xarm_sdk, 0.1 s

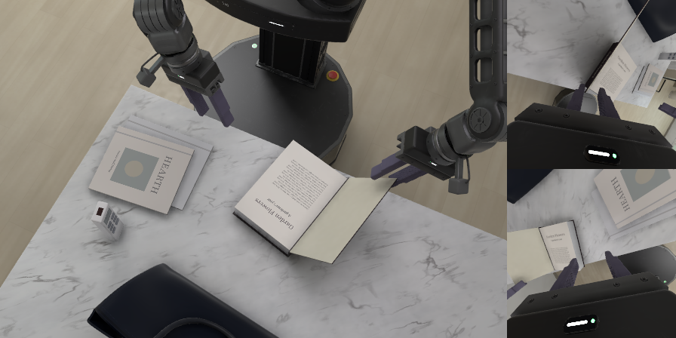R 504 64 169, 8 37 -93, -19 -91 -38, 61. L 486 425 163, 18 -41 -90, 16 -89 44, 30. Camera 951 358 1122, -36 -16 -92, -42 91 0
right.set_servo_cartesian([504.4, 64.2, 168.9, -157.9, -0.3, -11.8])
right.set_gripper_position(472)
left.set_servo_cartesian([485.9, 425.1, 163.5, 154.0, -5.3, 12.7])
left.set_gripper_position(233)

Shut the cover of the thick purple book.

right.set_servo_cartesian([504.8, 64.1, 168.7, -157.9, -0.3, -11.9])
left.set_servo_cartesian([481.0, 391.0, 183.4, 162.1, -3.6, 0.5])
left.set_gripper_position(232)
